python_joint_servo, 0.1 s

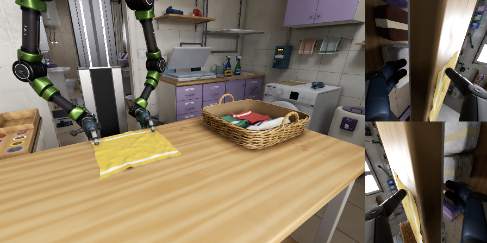R joints -54 -26 75 -122 -69 -39, 367 -131 851, 85 3 -53, -53 0 -85, 79, tips 0 -49 146, 12 46 147, -12 46 147. L joints -56 -26 75 -121 -70 -40, 366 125 852, 85 -4 -53, 53 0 85, 78, tips 0 48 145, 12 -47 147, -12 -47 147. Torso joints 773. Base. Camera 1187 -195 1263, -79 49 -36, 53 85 0
right.servo_j([-0.948, -0.456, 1.309, -2.137, -1.208, -0.677])
right.gripper.move(0.079)
right.move_thumb(0.000, -0.049, 0.146)
right.move_index(0.012, 0.046, 0.147)
right.move_middle(-0.012, 0.046, 0.147)
left.servo_j([-0.975, -0.452, 1.316, -2.111, -1.214, -0.697])
left.gripper.move(0.078)
left.move_thumb(0.000, 0.048, 0.145)
left.move_index(0.012, -0.047, 0.147)
left.move_middle(-0.012, -0.047, 0.147)
torso.move(0.773)
base.move(0.000, 0.000, 0.000)

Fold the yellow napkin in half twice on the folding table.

right.servo_j([-1.011, -0.465, 1.314, -2.086, -1.250, -0.701])
right.gripper.move(0.078)
right.move_thumb(0.000, -0.048, 0.145)
right.move_index(0.012, 0.047, 0.147)
right.move_middle(-0.012, 0.047, 0.147)
left.servo_j([-1.036, -0.461, 1.320, -2.064, -1.256, -0.719])
left.move_thumb(0.000, 0.048, 0.146)
